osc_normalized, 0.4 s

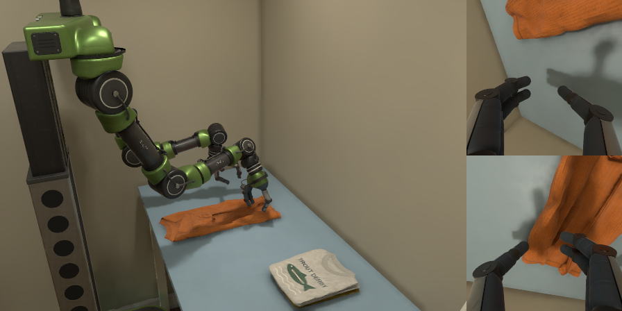R 595 -73 874, 1 8 -100, -46 88 6, 49, tips 0 -33 146, 12 33 146, -12 33 147. L 582 179 881, 55 0 -83, -81 24 -54, 42, tips 0 30 146, 12 -29 147, -12 -29 147. Base. Camera 45 -1369 1693, 31 87 -39, 94 -35 -3

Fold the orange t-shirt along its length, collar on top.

[0.070, -0.032, 0.010, -0.021, 0.005, 0.171, 0.26, 0.000, 0.000, 0.000, 0.000, -0.008, 0.000, 0.000, 0.000, 0.000, 0.075, -0.025, 0.000, 0.219, 0.088, -0.369, 0.33, 0.000, 0.000, 0.000, 0.000, 0.000, 0.000, 0.000, 0.000, 0.000, 0.000, 0.000, 0.000]
